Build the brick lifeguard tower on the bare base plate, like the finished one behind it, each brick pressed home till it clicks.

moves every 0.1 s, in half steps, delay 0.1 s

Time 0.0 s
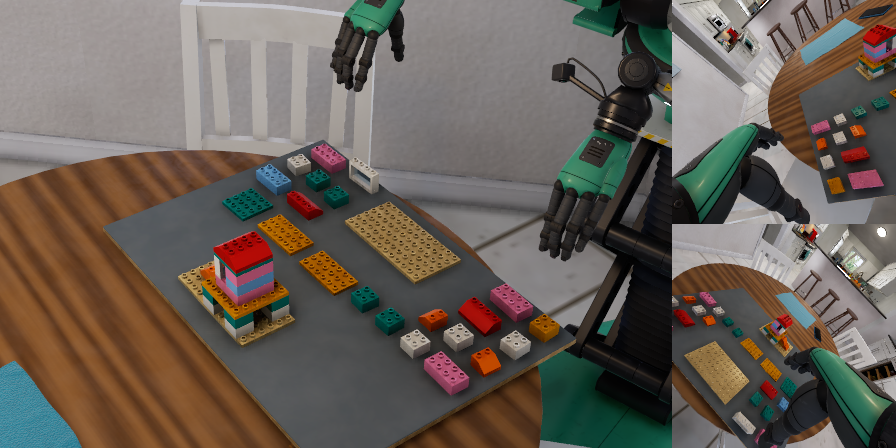C538 R517724633500600501438501422096t515488623i521606624m504606625r487607622l472604602e582653716 L581731543500600500562500578096t515512623i521394624m504394625r487393622l472396602e669697519

hold
B500497498
B500489491
R499500501 B500478482
B499467474
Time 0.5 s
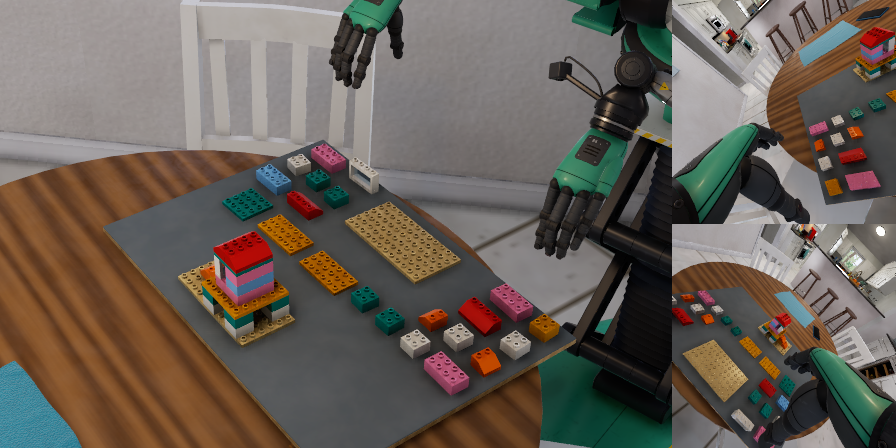C538 R515723638500600501436501423096t515488623i521606624m504606625r487607622l472604602e581653720 L577731546499600500564500577096t515512623i521394624m504394625r487393622l472396602e664697521

B499458467
B499451462
B499447459
B498446458
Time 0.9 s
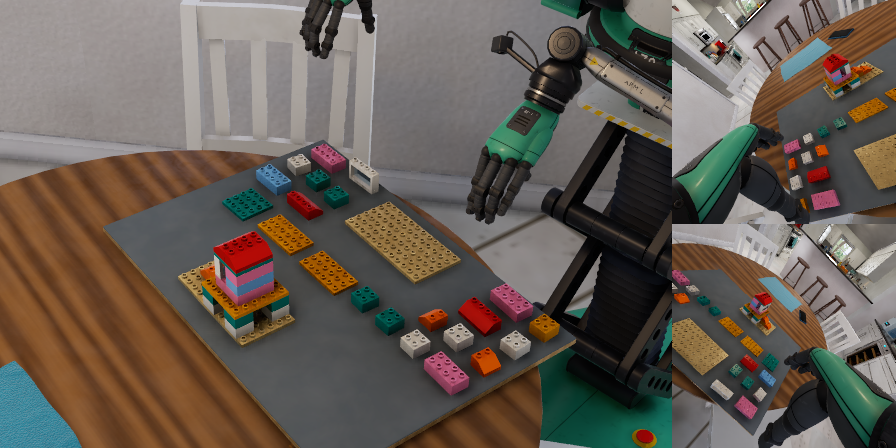C538 R501724666501600501428501430096t515488623i521606624m504606625r487607622l472604602e576653740 L553731568500600500571500570096t515512623i521394624m504394625r487393622l472396602e638697533

B498447458
B498451461
B498457466
B499466472
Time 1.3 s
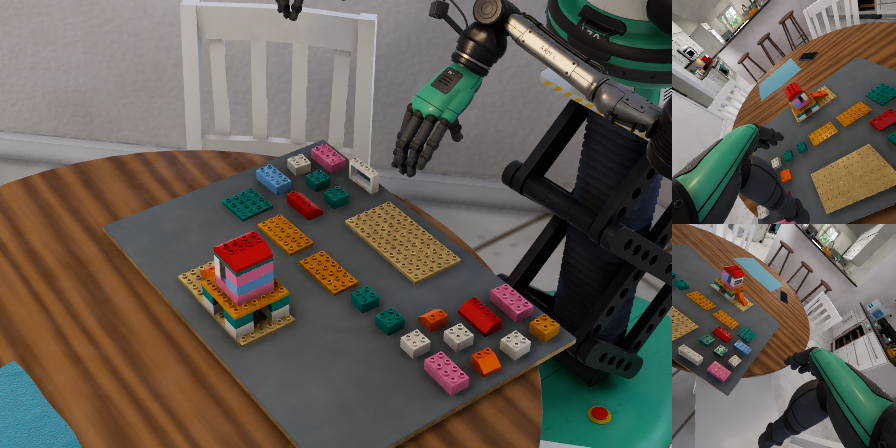C538 R490724697501600500421501439096t515488623i521606624m504606625r487607622l472604602e574653762 L531731594500600500579500562096t515512623i521394624m504394625r487393622l472396602e612697549

B500476480
B500488490
hold
hold
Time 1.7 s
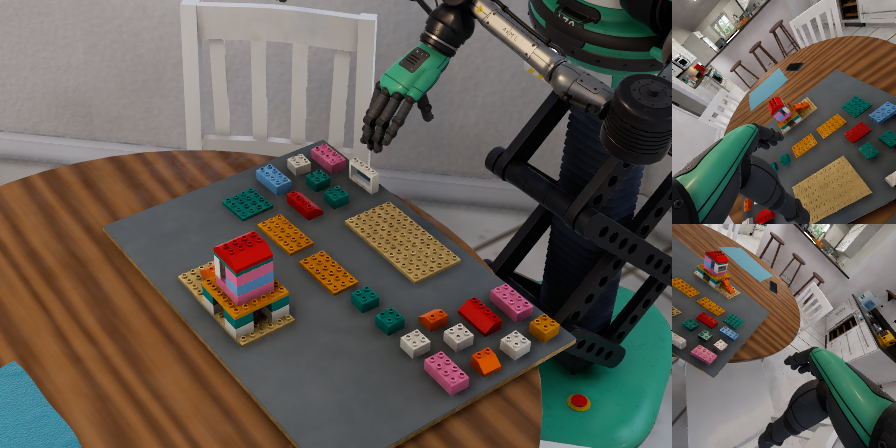C538 R488724707501600500419501442096t515488623i521606624m504606625r487607622l472604602e573653769 L525731603500600500581500559096t515512623i521394624m504394625r487393622l472396602e603697555

L504498496
hold
hold
hold
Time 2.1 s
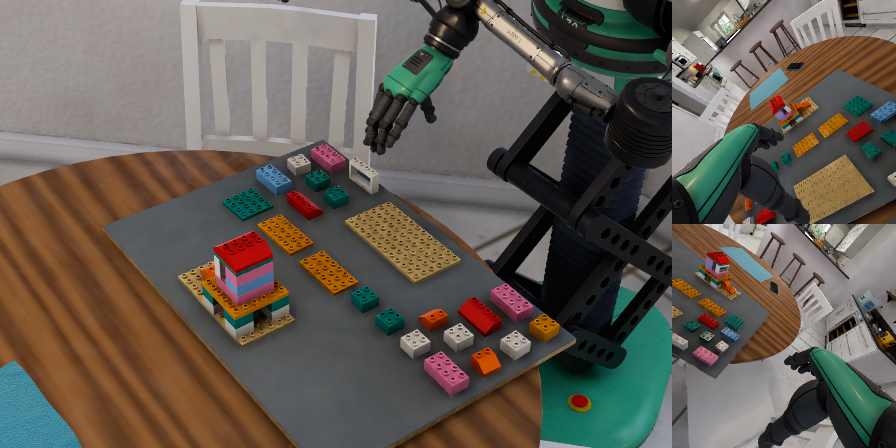C538 R488724706501600501419501442096t515488623i521606624m504606625r487607622l472604602e573653768 L525731602500600500581500559096t515512623i521394624m504394625r487393622l472396602e604697555

Lr500502500
Li501500500m501500500r500525500l501510505
Li502500500m502500500r501555484l504540505
Li502500500r502558459l507562483
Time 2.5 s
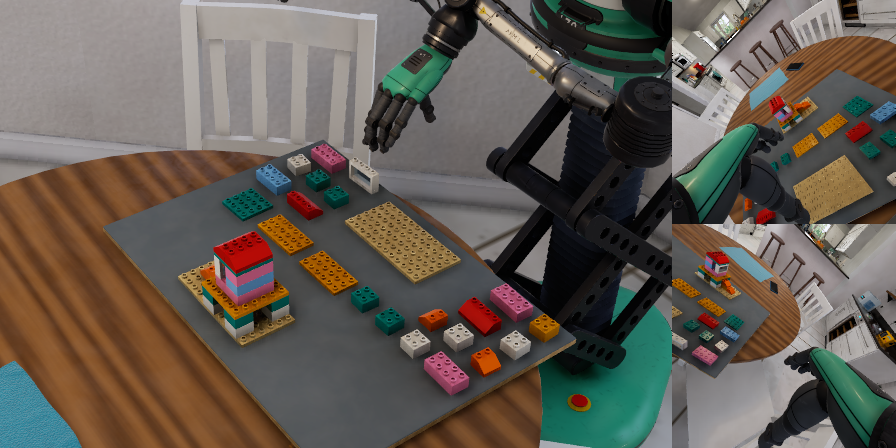C538 R488723706501600501419501442096t515488623i521606624m504606625r487607622l472604602e573653768 L525731602500600500581500559096t515512623i522395624m505394625r488424620l473412609e604697555

Lr502536447l506550456
Lr501512464l503522457
Lr501501485l500502475
Lr500500496l500500494
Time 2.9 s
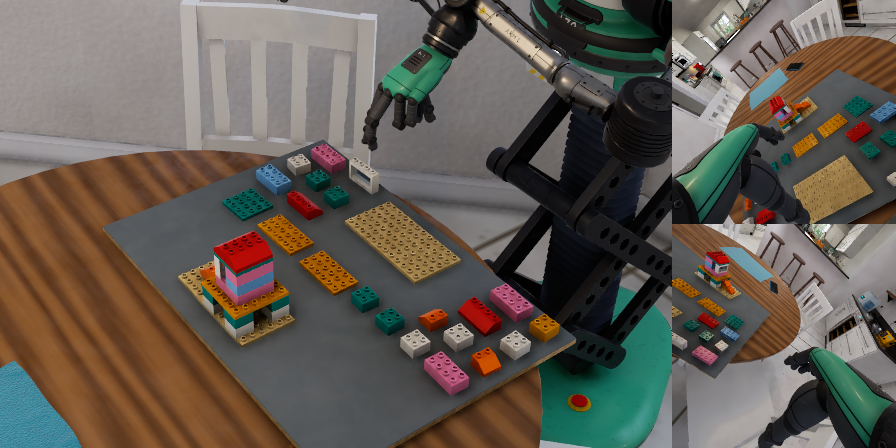C538 R488723706501600501419501442096t515488623i521606624m504606625r487607622l472604602e573653768 L525731602500600500581500559096t515512623i523394624m506394625r490460568l479461563e604697555

Lr500500498l501500498
R500502500499500499500 Ll501500498
R500508497496502499500e494516508
R500514492492504494500e488532517
R500522486489504491500e483548522
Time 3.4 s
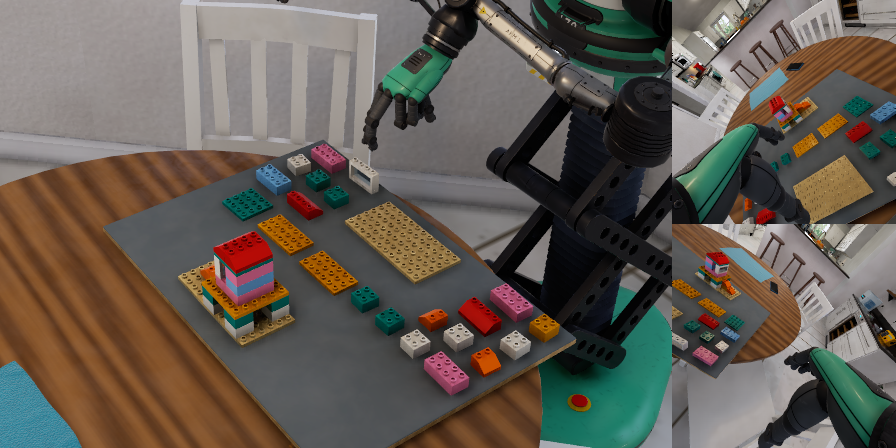C538 R488725706502600499418500442096t515488623i521606624m504606625r487607622l472604602e572656770 L525731602500600500581500559096t515512623i523394624m506394625r490460566l479461560e604697555

R500530477486504488500e473560524
R501538466485504487500e464572523
R501542452485504487500e454578519
R501542438486502486500e442586512
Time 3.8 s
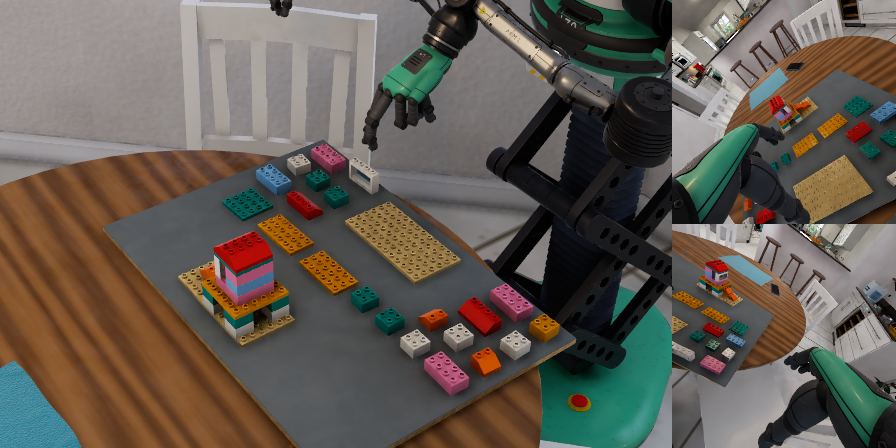C538 R489731700510599488417502445096t515488623i521606624m504606625r487607622l472604602e565670775 L525731602500600500581500559096t515512623i523394624m506394625r490460566l479461560e604697555

R500538422490498487500e429588502
R500534411495496489500e420576486
R502528404497494491500e414564472
R503520400501494496500e412552463
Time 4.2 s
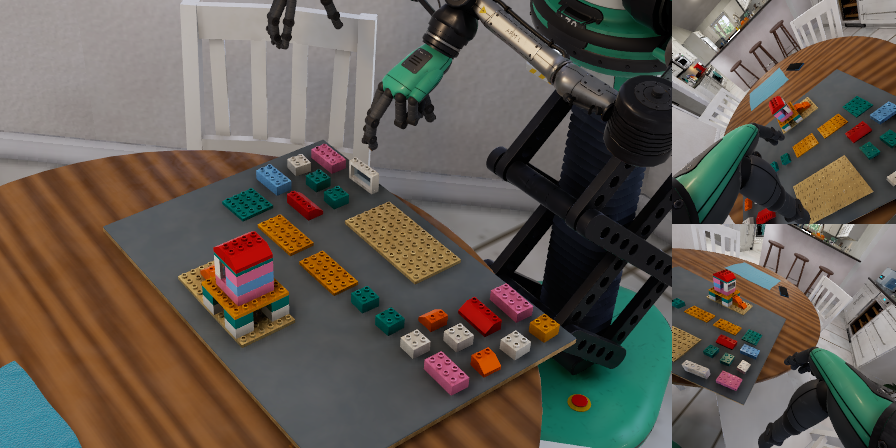C538 R489739684519597482418506443096t515488623i521606624m504606625r487607622l472604602e549686772 L525731603500600500581500559096t515512623i523394624m506394625r490460566l479461560e603698555

R500506402506494503500e412534455
R499500409511496509500e418516446
R497496419512496513500e425506442
R493488429512498516500e433496445
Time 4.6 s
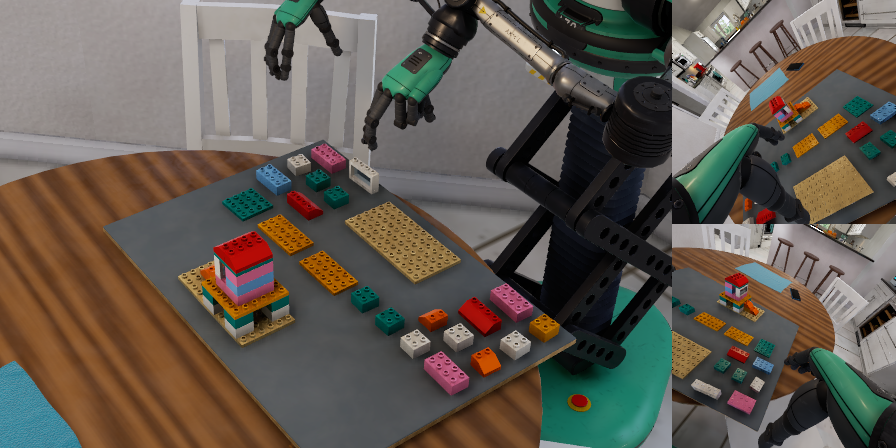C538 R489741664518598488420507441096t515488623i521606624m504606625r487607622l472604602e532691762 L525731602500600500581500559096t515512623i523394624m506394625r490460566l479461560e604698555

R491484442514500517500e447480448 Le501496499
R491484456512502519500e457474455
R488480464511502520500e465472461
R491480473507502516500e475474468
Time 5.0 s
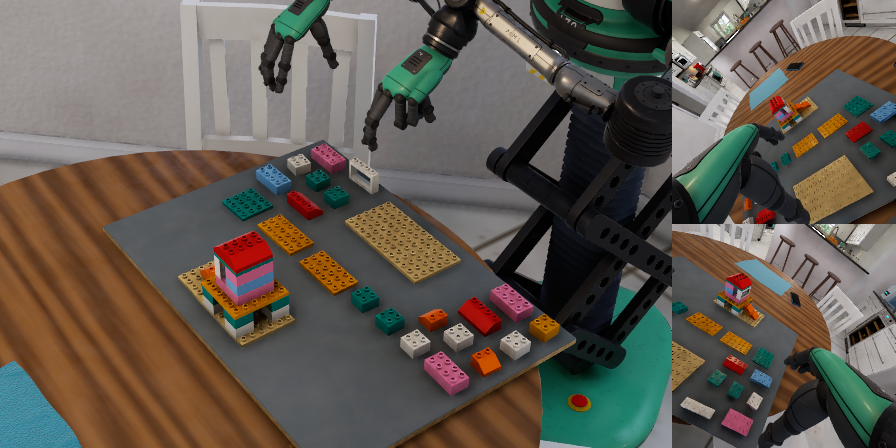C538 R487738654506600497419503441096t515488623i521606624m504606625r487607622l472604602e523687752 L525731602500600500581500559096t515512623i523394624m506394625r490460566l479461560e604697555

R495490486506500509500
R497494494501500504500
hold
hold
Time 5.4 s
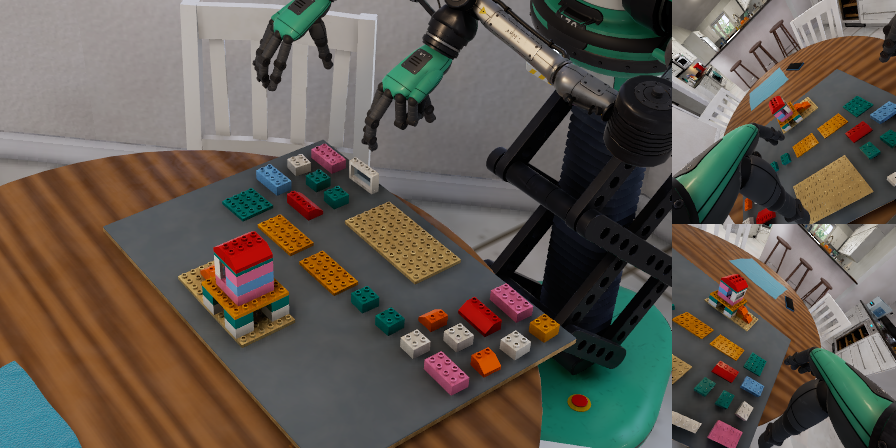C538 R485736651500600500419500442096t515488623i521606624m504606625r487607622l472604602e521685750 L525731602500600500581500559096t515512623i523394624m506394625r490460566l479461560e604697555

R500498500
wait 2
Rr500498500
Ri501500500m501500500r500475500l501490505
Ri502500500m502500500r501445484l504460505
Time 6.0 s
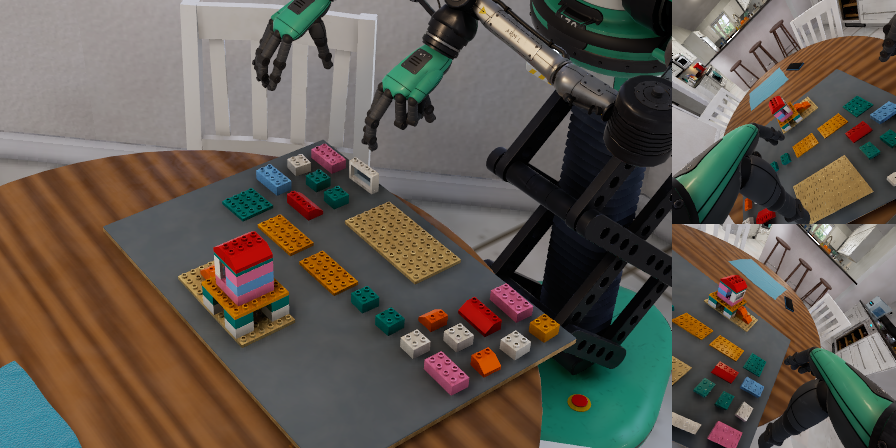C538 R485736651500600500419500442096t515488623i521606624m504606625r487604622l472604602e521685750 L525731602500600500581500559096t515512623i523394624m506394625r490460566l479461560e604697555

Ri502500500r502442458l507438483
Rr502464447l506450456
Rr501489464l503478457
Rr501499486l500498478
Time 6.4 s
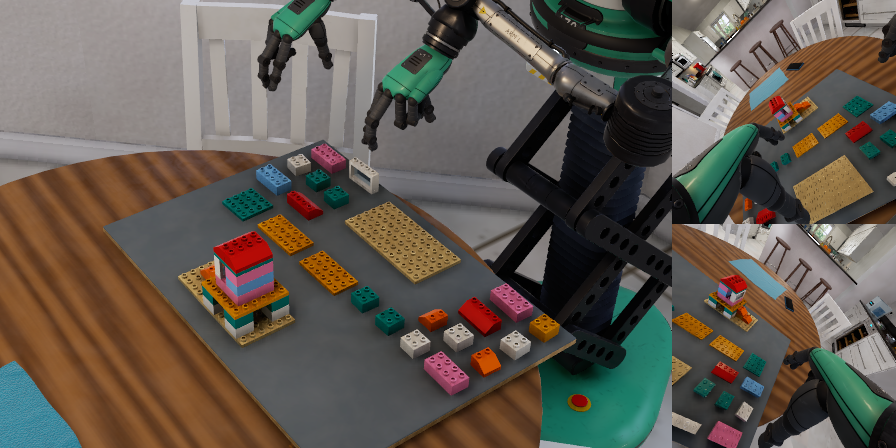C538 R485736651500600500419500442096t515488623i523606624m506606625r489540574l479538575e521685750 L525731602500600500581500559096t515512623i523394624m506394625r490460566l479461560e604697555

Rr501500496l501500494
Rt500503501i500494501m500497500r500500498l500500495 L501500499t500497501i500506501m500503500
R500502500t500509501i500488501m500491500 L504502490t500491501i500512501m500509500
R501506501t500512501i501486501m500488500 L509504480t500488501i501514501m500512500
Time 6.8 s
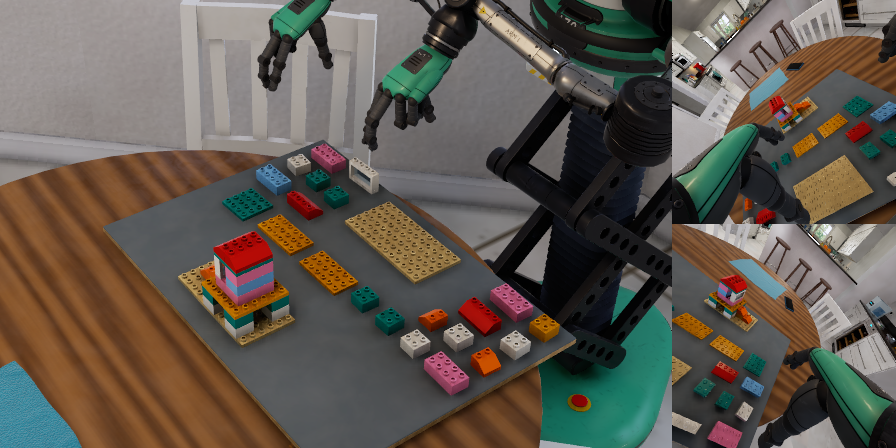C538 R485736651500600500419500442096t515488623i523604625m506606625r490540566l479538562e521685750 L525731602500600500581500559096t515512623i523396625m506394625r490460566l479461560e604697555

R501514501t500512500i501488500m500488500 L515510463t500488500i501512500m500512500
R500518500t500511500i500489500m500488500 L524516447500502500500t500489500i500511500m500512500
R500524500501502501500t500512500i500489500m500488500 L531522428t500487500i500511500m500512500
R500530500t500514500i500489500m500488500 L535526416t500486500i500511500m500512500
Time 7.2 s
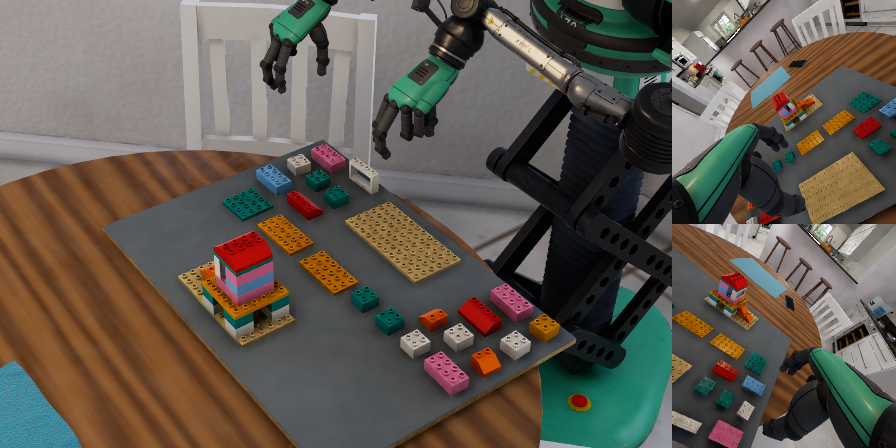C538 R485739651500600500419500442066t515505624i524585626m506588625r490540566l478539559e521686750 L529734594500600500582500558066t515495624i524415626m506412625r490460566l479461560e614699549

R501540501500502500500t500512500i500495500m501488500 L537530409500502500500t500488500i500505500m500512500
R500546503500504500500t500503500i500495500m501495500 L538532407t500497500i500505500m500505500
R500550506t500502500m500496500 L538534407500502500500t500498500m500504500e592500480
R499554504500504500500t500499500i500499500m500499500 L538534407t500498500
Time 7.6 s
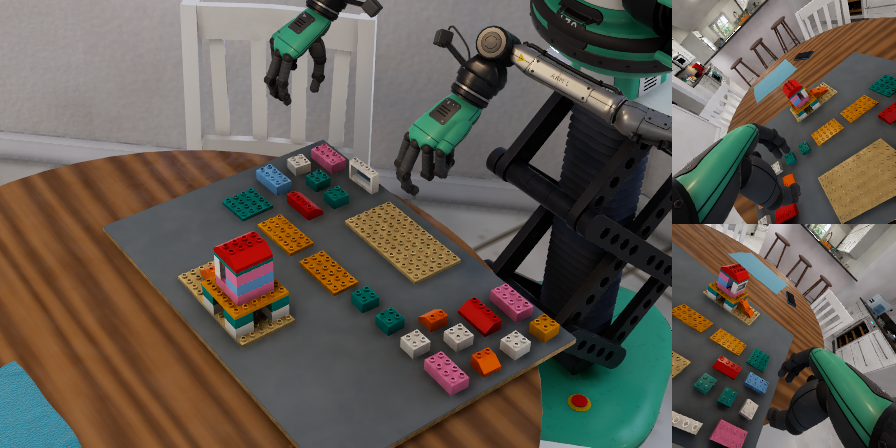C538 R485747651500600500418500443045t515517624i524577626m507576625r490540566l478539559e521687749 L536739577500600500582500557044t515483624i524423626m506424625r490460566l479461560e628701545

R500556503t500510499i499496499m500494499r500500499l501501499 L537536409500502500500t501486498i499507499m500508498r500499498l500499498
R500558503501504499500t500502500i500499500m500499500r501500500l501500500 L538538410t500499500i500501500m500501500r500499500l500499499
R500558503t500506499i500497499m500497499r500500499 L537542412500502500500t499502500i500499500r500500501
R499556504500504500500t500498500i500502500m500502500r500500501l500500501e492506489 L537544412t499505501l500500501
